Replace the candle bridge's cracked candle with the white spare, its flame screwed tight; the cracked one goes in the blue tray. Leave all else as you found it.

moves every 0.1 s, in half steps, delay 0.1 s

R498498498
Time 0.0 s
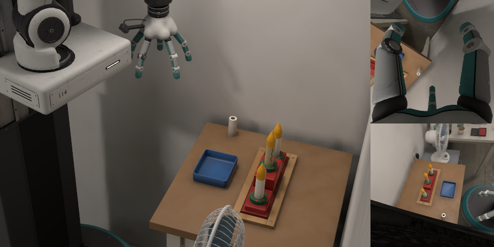C535 R486717644500600500559500580158t500410647i585472647m553573647r447573647l415472647e430577607

R504498494500506500500t500504500i496501500m498497500r502497500l504501500
R511500489500514500500t500507500i493502500m496494500r504494500l507502500
R518500480500524500500t500510500i491503500m494492500r506492500l509503500
R526500474500534500500t500510500i490503500m494492500r506492500l510503500
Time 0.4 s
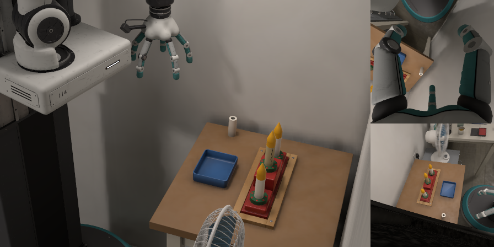C535 R488717642500600500565500576153t500416647i580474647m550568647r450568647l420474647e430577607

R534500469500542500500t500509500i490503500m494492500r506492500l510503500
R537500467500548500500t500506500i490504500m494491500r506491500l510504500
R539500465500548498500t500505500i490504500m494491500r506491500l510504500
R539500465500548498500t500505500i490504500m494491500r506491500l510504500
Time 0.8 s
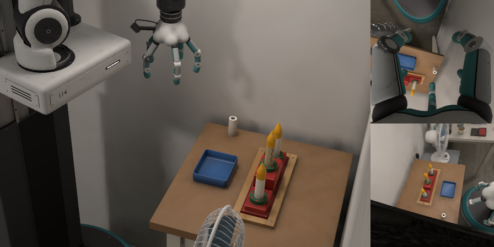C535 R496717636500600500587500550129t500426647i568478647m542558647r458558647l432478647e434578607

R537500465500550500500t500507500i490503500m493491500r507491500l510503500
R537500465500550500500t500507500i489503500m493491500r507491500l511503500
R539500463498548498500t500508500i489503500m493491500r507491500l511503500
R539500465498548498500t500508500i489503500m493491500r507491500l511503500
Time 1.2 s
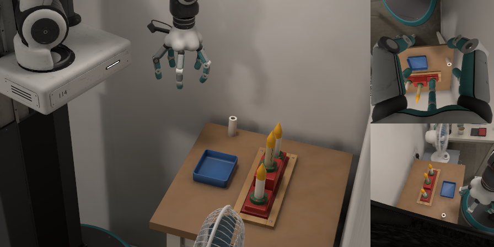C535 R505718628500600501599500514106t500434647i556482647m534547647r466547647l444482647e439579606

R537500465500550500500t500509500i489504500m493491500r507491500l511504500
R537500465500550500500t500509500i489504500m493491500r507491500l511504500
R537500465500548500500t500509500i489504500m493490500r507490500l511504500
R537500465500548498500t500510500i489504500m493490500r507490500l511504500
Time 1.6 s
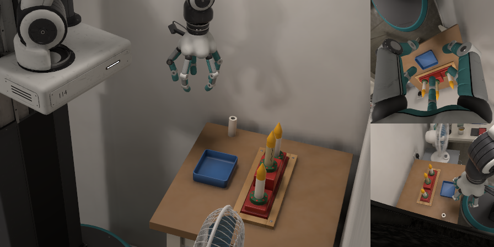C535 R514718620499600500597501476081t500445647i543486647m527537647r473537647l457486647e445581605

R539500465498548498500t500510500i488504500m493490500r507490500l512504500
R539500465498548500500t500511500i488504500m493490500r507490500l512504500
R537500465500550500500t500511499i494502499m496495499r504495499l506502499
R537500465500550498500t500511499i494502499m496495499r504495499l506502499
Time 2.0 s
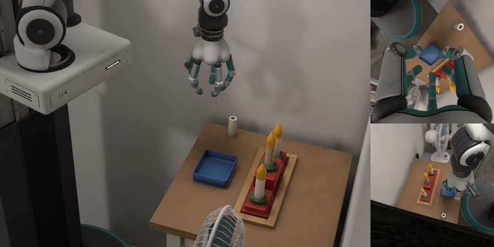C535 R523718613499600500581501442054t500458647i530491647m518526647r482526647l470491647e451583603

R537500465500548498500t500511500
R537500465500548500500t500506500i499500500m500499500r500499500l501500500
R537498465500550500500t500507497i487504495m492489495r508489495l513504495
R537500465500550498500t500501500i499500500m500499500r500499500l501500500
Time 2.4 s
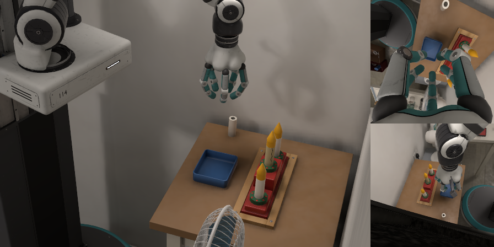C535 R533719604499600501549501413039t500470646i525492646m515521646r485521646l475492646e458587600

R537500467498548498500t500503501
R537500465498548500500t500508498i492503496m495493496r505493496l508503496
R537498465500548500500t500500501i503499501m502503501r498503501l497499501
R537498465500550498500t500501500i501500501m500501501r500501501l499500501
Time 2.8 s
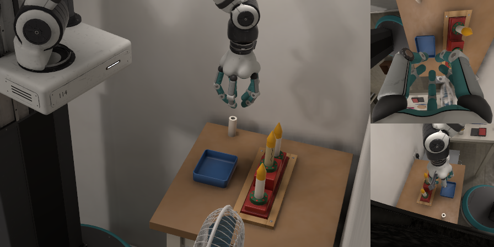C535 R541719597499600500518500402028t500475645i520494644m512517644r488517644l480494644e463589598

R535500467500550498500t500497502i507498503m504506503r496506503l493498503
R535500467500548500500
R537500465500548500500
R537500465500550498500
